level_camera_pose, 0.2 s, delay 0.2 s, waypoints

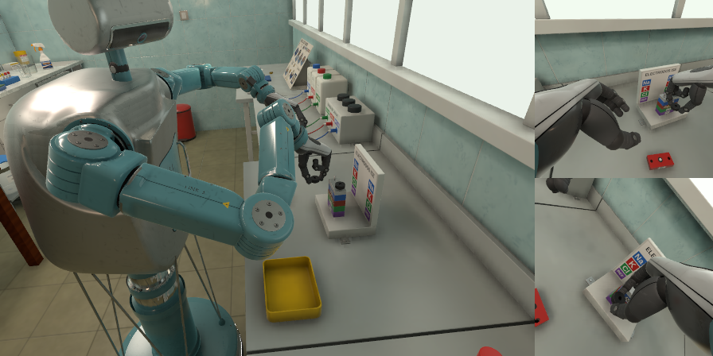R 104 436 716, 1 100 0, 95 -2 31, 9, tips 15 30 124, 16 64 125, 6 45 63. L 47 371 885, 5 76 -64, -100 0 -7, 43, tips 15 -18 124, 21 -75 126, 4 -76 125. Base. Camera 561, -3 51 86, 100 6 0
R526609429501600500595498531009t500500500i500500500m500500500 L512593471505576436400500493043t500500500i500500500m500500500 B500500500

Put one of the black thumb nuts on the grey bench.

R518629429501600500595499533000t502515495i502484495 L512593471505576435400500492043
